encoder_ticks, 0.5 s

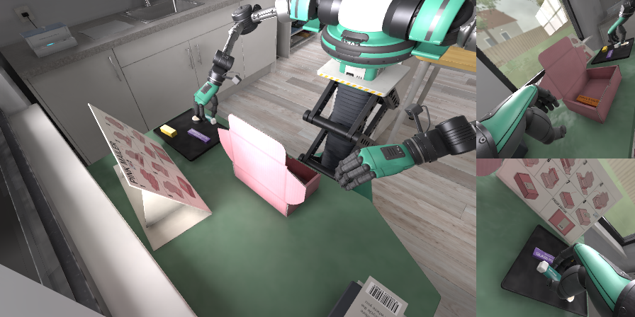R joints 44 72 -49 114 42 -63 49, 513 -326 76, -1 -8 -100, 100 -9 -1, 19, tips 16 30 124, 21 63 125, 4 64 126, -12 57 121, -27 59 109. L joints 49 87 -56 116 115 -22 -30, 491 248 151, 21 -33 -92, -75 54 -37, 40, tips 15 -19 124, 21 -74 126, 4 -74 125, -13 -75 121, -28 -76 109. Torso joints 229. Base. Camera 934 382 643, -43 -56 -71, -73 67 -9
2552,2864,1489,3345,2522,1335,2609,19,16,30,124,21,63,125,4,64,126,-12,57,121,-27,59,109,2605,3043,1408,3373,3357,1798,1702,40,15,-19,124,21,-74,126,4,-74,125,-13,-75,121,-28,-76,109,229,0,0,2048

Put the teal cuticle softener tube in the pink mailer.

2610,2840,1515,3398,2619,1291,2471,4,16,45,119,21,54,123,5,58,123,-12,57,121,-27,59,109,2605,3042,1407,3372,3357,1797,1703,40,15,-19,124,21,-74,126,4,-74,125,-13,-75,121,-28,-76,109,229,0,0,2048
